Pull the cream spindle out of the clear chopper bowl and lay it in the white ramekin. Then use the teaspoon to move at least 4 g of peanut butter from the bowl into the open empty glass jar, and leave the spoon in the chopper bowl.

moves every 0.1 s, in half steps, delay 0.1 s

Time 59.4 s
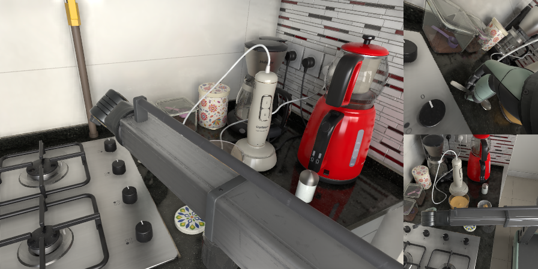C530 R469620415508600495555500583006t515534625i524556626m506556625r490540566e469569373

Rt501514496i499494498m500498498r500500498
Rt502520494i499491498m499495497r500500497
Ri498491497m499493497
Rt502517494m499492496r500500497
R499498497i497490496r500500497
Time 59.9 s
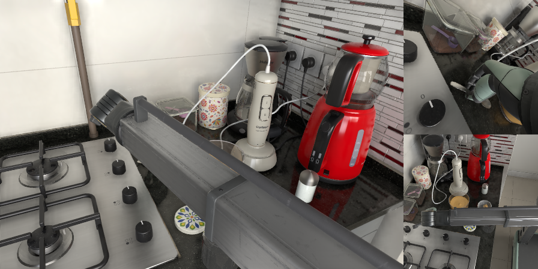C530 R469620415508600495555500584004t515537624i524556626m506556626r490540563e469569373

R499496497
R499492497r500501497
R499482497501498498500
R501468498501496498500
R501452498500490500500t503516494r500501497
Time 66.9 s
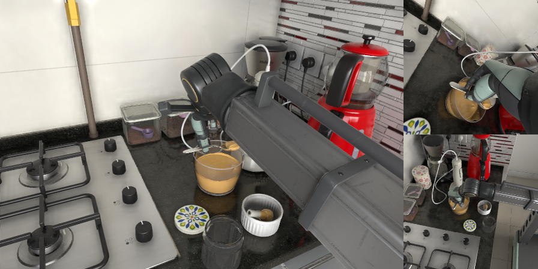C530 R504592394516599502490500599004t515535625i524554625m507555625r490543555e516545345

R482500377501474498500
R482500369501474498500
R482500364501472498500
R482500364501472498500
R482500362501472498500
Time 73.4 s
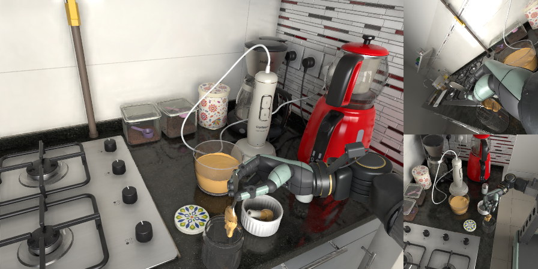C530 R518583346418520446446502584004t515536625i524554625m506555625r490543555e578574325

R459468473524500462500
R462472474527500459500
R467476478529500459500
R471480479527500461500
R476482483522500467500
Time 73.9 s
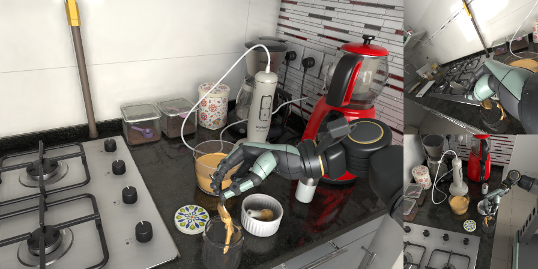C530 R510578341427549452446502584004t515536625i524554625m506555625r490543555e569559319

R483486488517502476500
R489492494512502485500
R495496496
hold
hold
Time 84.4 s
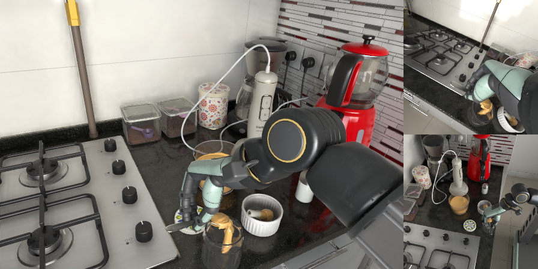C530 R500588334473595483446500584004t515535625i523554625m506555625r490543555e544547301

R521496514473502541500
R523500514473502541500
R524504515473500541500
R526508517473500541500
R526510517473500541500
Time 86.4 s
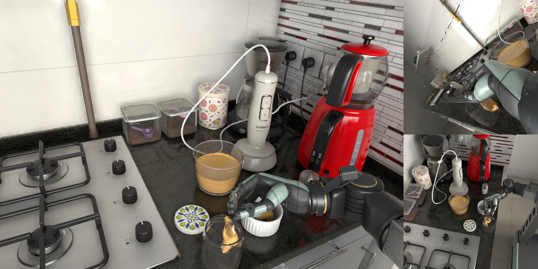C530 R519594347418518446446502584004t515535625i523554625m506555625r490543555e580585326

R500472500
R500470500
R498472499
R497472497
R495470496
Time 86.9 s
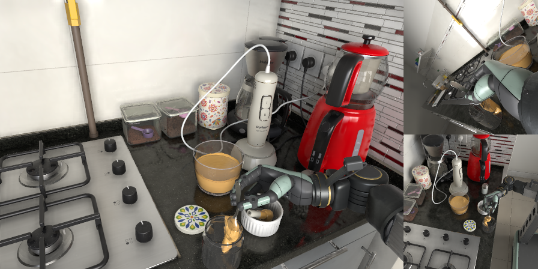C530 R520589347417517446446502584004t515535625i523554625m506555625r490543555e580581327

R493470495t504517495m500495498
R490470492503500499500
R479468486507500492500
R469466479512500483500
R461466473518500472500
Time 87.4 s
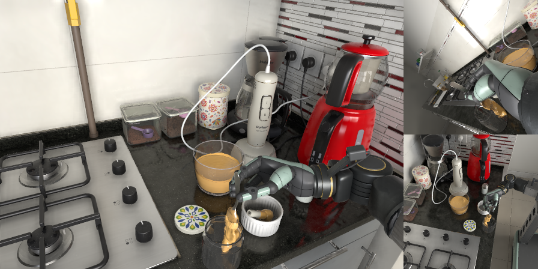C530 R519584346418518446446501584004t515535625i523554625m507555625r490543555e579576326

R457468470522500467500
R461470473524500462500
R464474475527500461500
R469476479527500459500
R473480480527500461500
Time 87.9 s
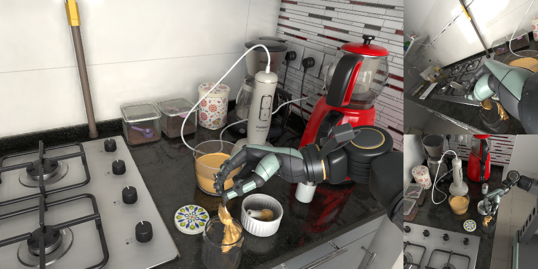C530 R511579341425544451446501584004t515535625i523554625m507555625r490543555e571561320

R478482484522500467500
R482488490517500476500
R489492494
hold
hold
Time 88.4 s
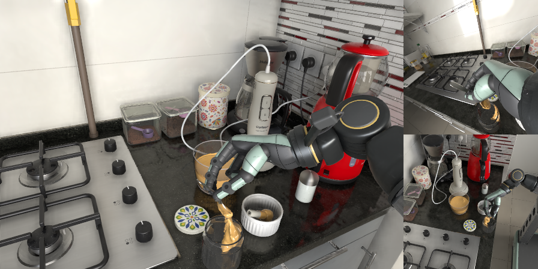C530 R508577339437566459446501584004t515535625i523554625m507555625r490543555e564551315

hold
hold
R499498497501500498500
hold
hold
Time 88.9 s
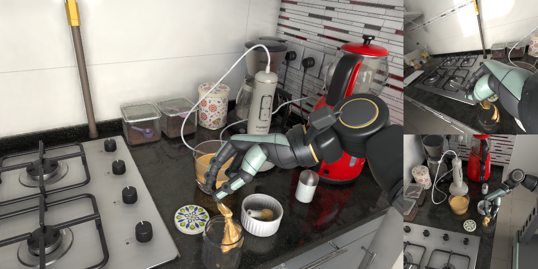C530 R508576339437566459446501584004t515535625i523554625m507555625r490543555e564550314

hold
hold
hold
R495500513500504500500
R495500532501508498500
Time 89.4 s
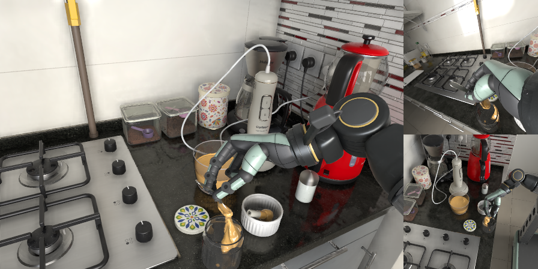C530 R508576339438567459446501584004t515535625i523554625m507555625r490543555e564550314

R494500566501516496500
R493498593501522496500
R491498616502528494500
R491498628502532494500
R492498633503532492500
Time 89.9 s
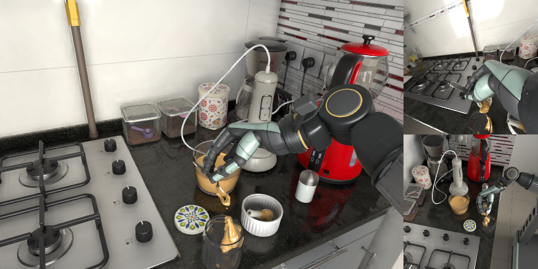C530 R507577353435568466455502589004t515535625i523554625m507555625r490543555e562549323

R491498635502534494500
R491498635504534495500
R492500633504534495500
R492508624505530493500
R496524609503526491500
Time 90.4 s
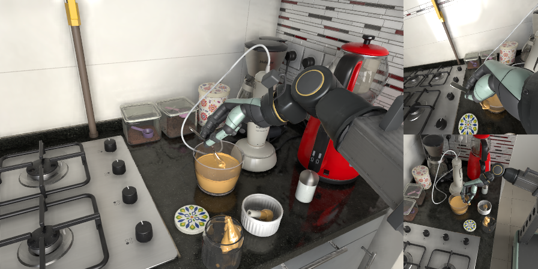C530 R505577381432571483477502597004t515535625i523554625m507555625r490543555e556547340

R502550579503520491500
R510574550503514491500
R517586523501508496500
R521584507500502500500
R521570501
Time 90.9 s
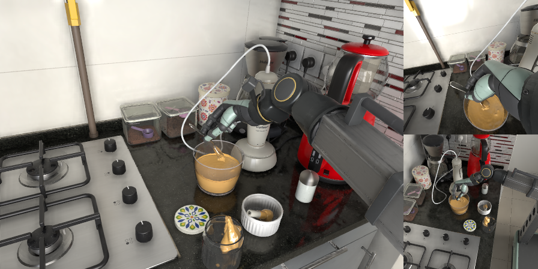C530 R506587398434575493490501600004t515535625i523554625m507555625r490543555e553554350

R515556499
R511542500501500498500
R507536498502500494500
R507530498501502492500
R505526498501500490500
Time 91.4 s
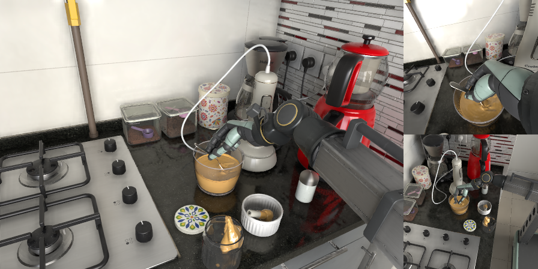C530 R510599398434574493490501600004t515535625i523554625m507555625r490543555e556565351

R503520499501500485500
R501512498503500480500
R496502499503500473500
R492492497504500470500
R488484498504500465500
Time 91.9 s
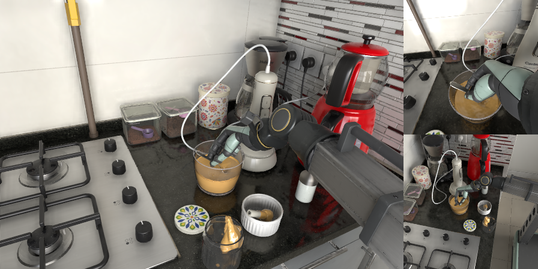C530 R511604398442581494490501600004t515535625i523554625m507555625r490543555e553565350

R486476497504500463500t504517494i498490496m499493497
R482472496504500459500
R480470495504500457500
R476468496506500453500
R474470495506500451500
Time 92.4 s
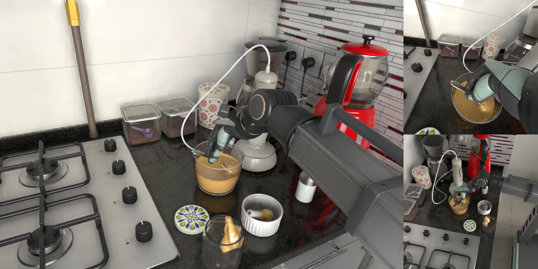C530 R509601398465594496491501600004t515535625i523554625m506555625r490543555e542556350

R474468495506500451500
R476470496506500451500
R478470497506500451500
R480470495506500453500
R484474497504500463500
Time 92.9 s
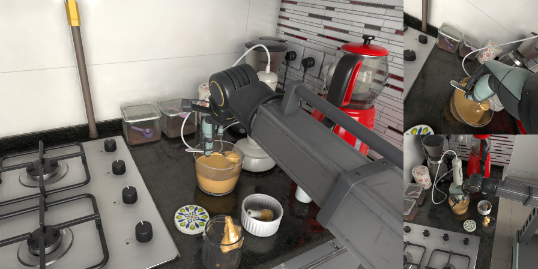C530 R506595398498600500491500600004t516535625i523554625m506555625r490543555e525548349

R489480496503500473500
R494488498501500485500
hold
Rt502517494m500494497
R499498497
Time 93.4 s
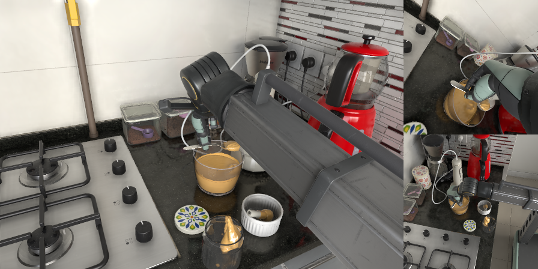C530 R505592398517599502491500600004t516535625i523554625m506555625r490543555e516545349

hold
hold
hold
hold
hold
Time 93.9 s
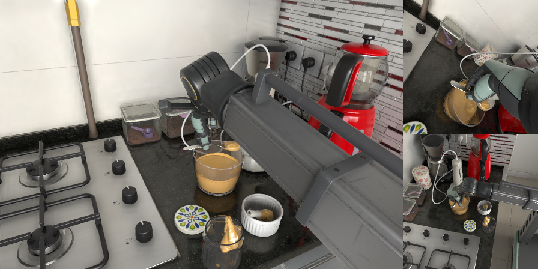C530 R505592398517599502491500600004t515536625i523554625m507555625r490543555e515545348

hold
hold
hold
hold
hold
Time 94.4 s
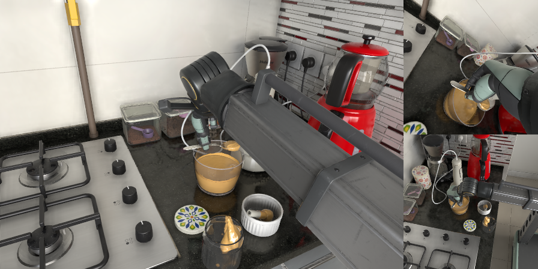C530 R505592398517599502491500600004t515536625i523554625m507555625r490543555e515545349

hold
hold
hold
hold
hold
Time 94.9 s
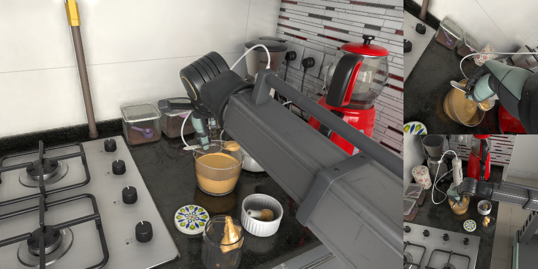C530 R505592398517599502491500600004t515536625i523554625m507555625r490543555e516545349

R496498486
R495498473500498500500
R491498448500494500500
R488498426500490500500
R484498401500486500500
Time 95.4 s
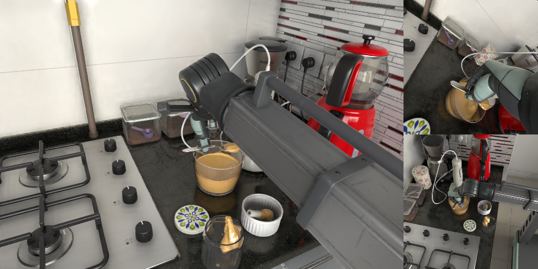C530 R504592395517599502490500599004t515536625i523554625m507555625r490543555e516545345

R482498383500484500500
R480500374500484500500
R482500371500484500500
R482500371499484502500
R482500371499484502500
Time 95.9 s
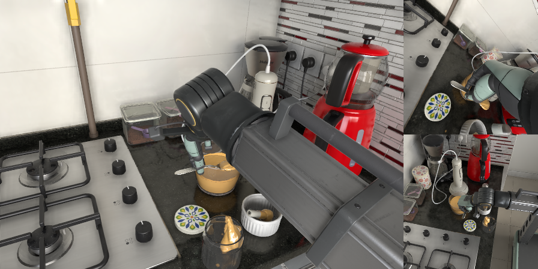C530 R501592372516599504479499598004t515536625i523554625m507555625r490543555e517546324

R482500371499484502500
R481500373499484502500
R484500382497486501500t504517494i499491496m499493496
R485500397497486501500
R487500421498490499500
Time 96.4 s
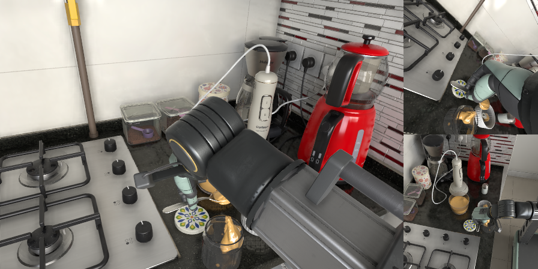C530 R497592347515599506469499595004t515536625i523554625m507555625r490543555e519547301

R492500444500492500500
R494498468
hold
hold
hold
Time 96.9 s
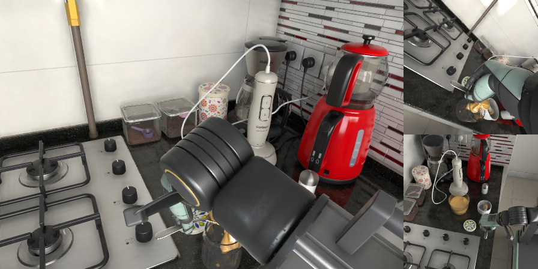C530 R496592336514599506464499593004t516536625i524554625m506555625r490543555e520547291

hold
hold
hold
hold
hold
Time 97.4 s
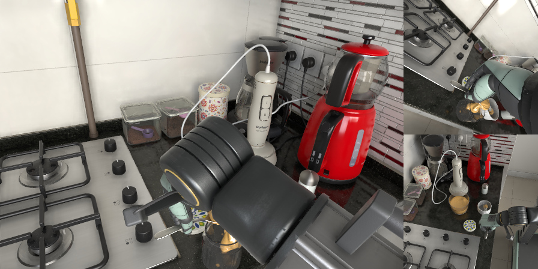C530 R496592336514599506464499593004t516536625i524554625m506555625r490543555e520547292

hold
hold
hold
R501496498498500506500
R503494499493500513500
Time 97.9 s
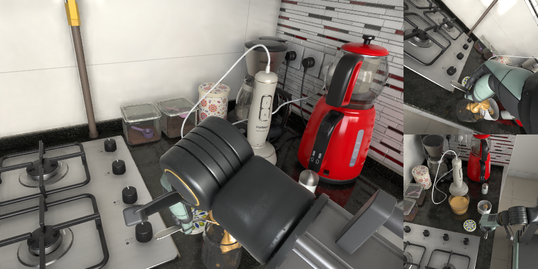C530 R496592336514599506464499593004t516536625i524554625m506555625r490543555e520547292

R506490500490500524500
R510486501486500535500
R514482503484500541500
R514480503482500545500
R515482505482500547500
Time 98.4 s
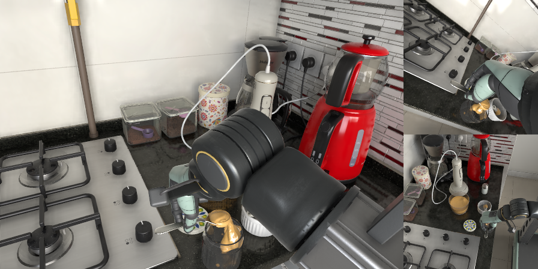C530 R497591336497600499464500593004t516536625i524554625m506555625r490543555e528546294

R517484506480500546500
R521486507482500547500
R521490505480500546500
R523494506482500547500
R525496509482500547500
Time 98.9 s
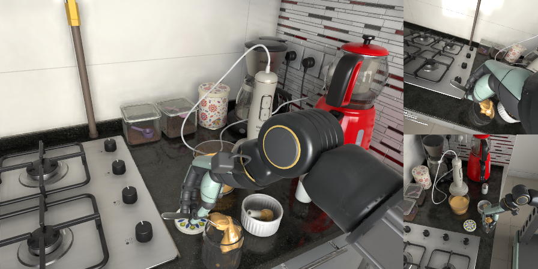C530 R499587336465593486463501593004t516536625i524554625m506555625r490543555e543547299

R526500509482502547500
R528504512482502547500
R528508510480500546500
R530510512482500547500
R530514511482500545500
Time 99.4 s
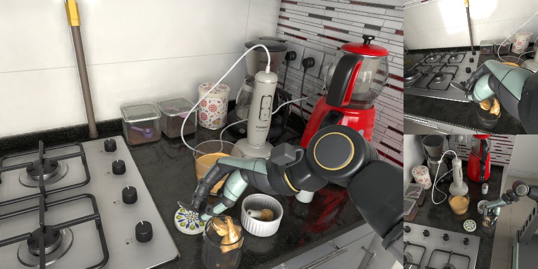C530 R504587338438574474463501593004t516536625i524554625m506555625r490543555e558556304

R532518511482500545500
R532524511480500544500
R531528513480500546500
R531532513480500544500
R531530513484500541500
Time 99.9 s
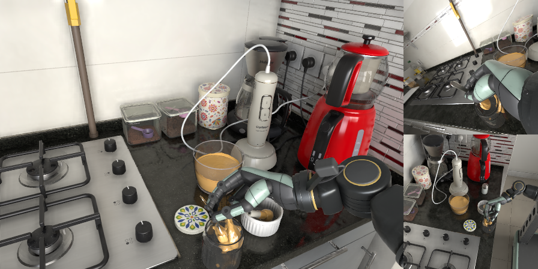C530 R510590340418546466463502593004t516535625i524554625m506555625r490543555e570569308

R531524513487502531500
R532516511492502523500
R532510511495500515500
R530506511497500509500i497490496m500494497
R528504512495500507500
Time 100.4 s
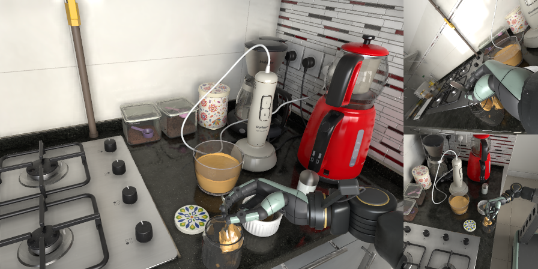C530 R516594343410524464463502593004t516535625i524554625m506555625r490543555e577582312

R524500510496500505500
R517492506
R509482503
R504476499
R501472498
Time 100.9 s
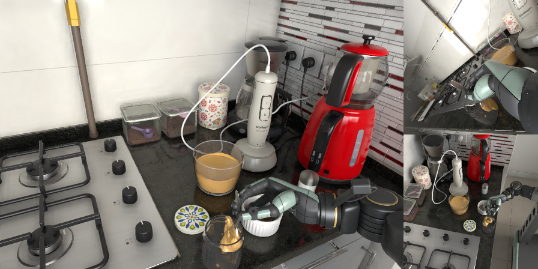C530 R521594345409519463463502593004t516536625i524555625m507555625r490543555e581583314

R500472500
R498472499
R496472499499500502500
R493470495
R491470495
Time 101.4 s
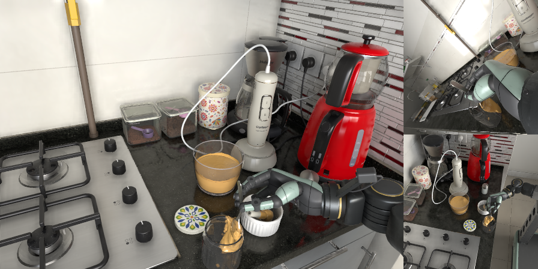C530 R521588345409519463463502593004t516536625i524555625m507555625r490543555e581579314

R487470493503500499500
R478468490505500491500
R467466486508500482500
R455466482512500470500
R452468481515500463500
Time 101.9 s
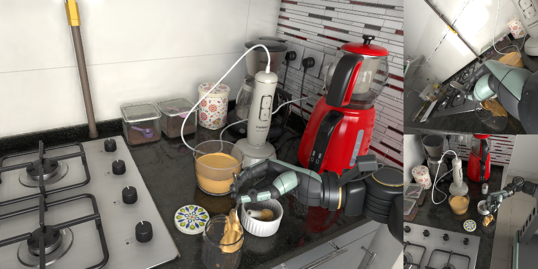C530 R518583344410523463462502593004t516536625i524555625m507555625r490543555e579573312

R453470482517500457500
R458472485518500455500
R464476487520500456500
R468480489519500458500
R474484491517500464500
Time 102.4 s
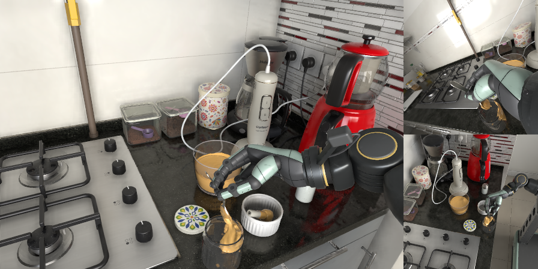C530 R510578341421552467463502593004t516536625i524555625m507555625r490543555e569558309

R479488493512500472500
hold
R494496498503500492500
hold
hold
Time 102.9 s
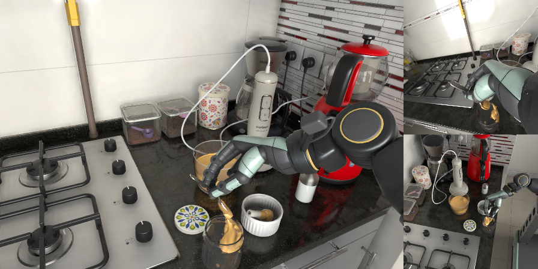C530 R507577340432568472463501593004t516536625i524555625m507555625r490543555e562550307

hold
hold
hold
hold
hold
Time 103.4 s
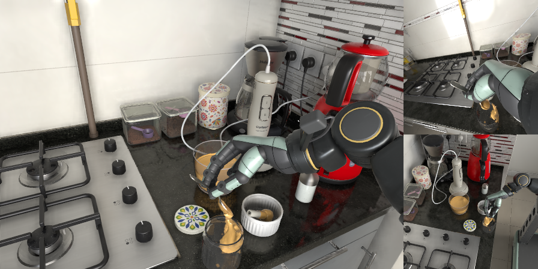C530 R507577340432568472463502593004t516536625i524555625m507555625r490543555e562550307

R495498513501502498500
R495498532501504496500
R491498567502508494500
R491500599503512492500
R489500623503516492500
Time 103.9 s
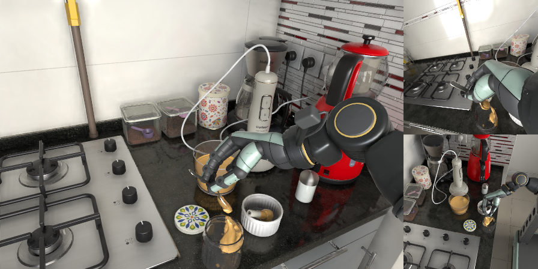C530 R506576345433569474465502594004t516536625i524555625m507555625r490543555e561549310

R488500636503518491500
R487500640505520491500
R489500640505520491500
R487500640505520491500
R490502638503520491500
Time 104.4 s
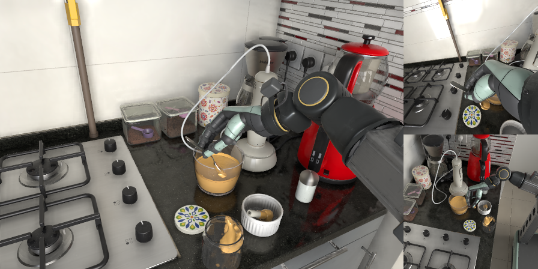C530 R504577372434573483476501597004t516536625i524555625m507555625r490543555e555547331

R492514626503518491500
R498532608503514491500
R508560573505510493500
R519582543
R522590516501504496500
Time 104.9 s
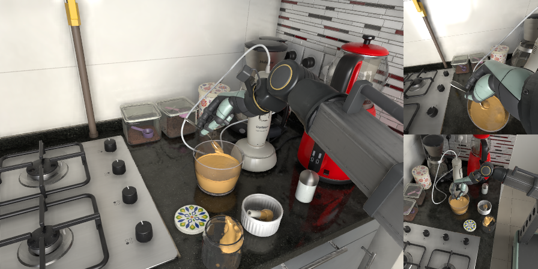C530 R504582397437577492487501599004t516536625i524555625m507555625r490543555e550548351

R521584505502502494500
R516570502501500492500
R513556500501500490500
R509542499501500490500
R507536498501500490500t502517494m499495498
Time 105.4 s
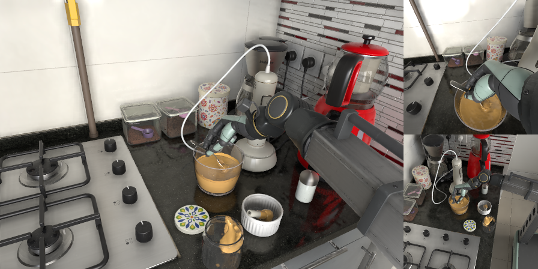C530 R508598400440580493489500599004t516536625i524555625m507555625r490543555e552561352

R505526498501500490500
R503518499
R501508498
hold
hold
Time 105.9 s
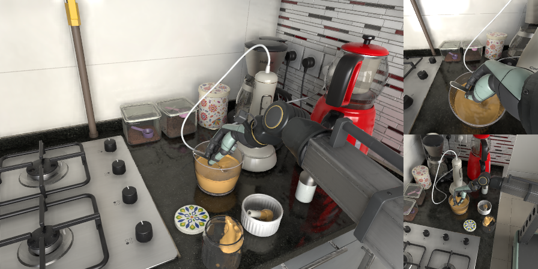C530 R509604400445583494489500599004t515536625i524555625m506555625r490543555e551565352

hold
hold
hold
hold
hold
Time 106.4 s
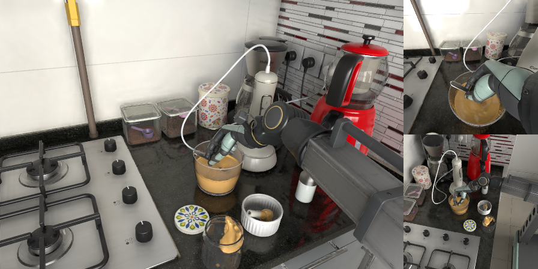C530 R510604400445583494489500599004t515536625i524555625m506555625r490543555e551565352

hold
hold
hold
Rt502511497i498493498m500496498
Rt501503499i500498499m500499499
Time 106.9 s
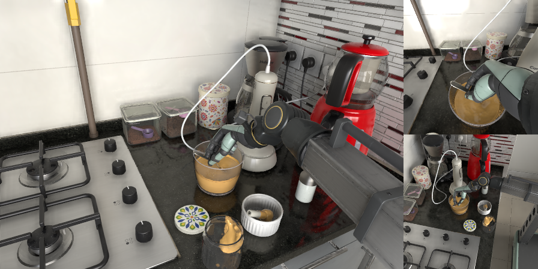C530 R510604400445583494489500599004t515536625i524555625m506555625r490543555e551565352

Rt500499500i500501500m500501500
hold
Rt500499500i500501500m500501500
Ri500501500m500501500
Rt500497500i500504500m500504500
